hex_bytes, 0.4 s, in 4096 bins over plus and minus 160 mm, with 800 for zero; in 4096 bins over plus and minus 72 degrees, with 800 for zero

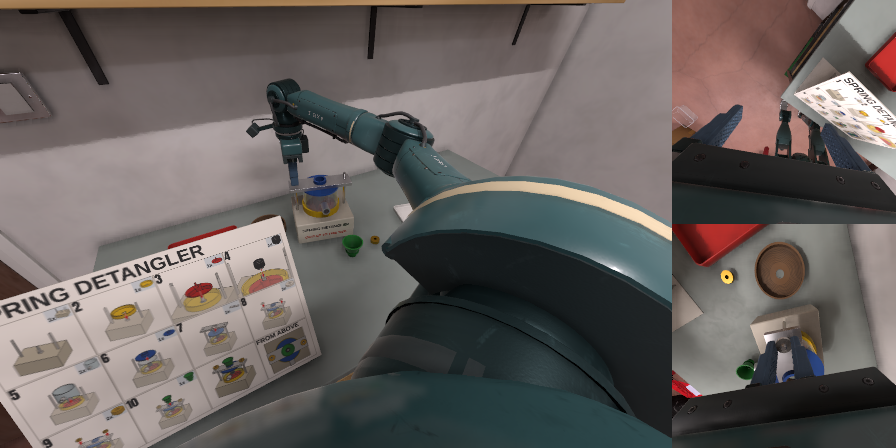R -115 368 606, -1 100 -1, -23 1 97, 20. L -482 162 9, 0 100 0, 63 0 78, 110. Base. Head -51 41. Camera 551, 0 66 75, 100 0 0

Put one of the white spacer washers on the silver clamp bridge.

803802863800800800DBE800800800800800800000800800800800800
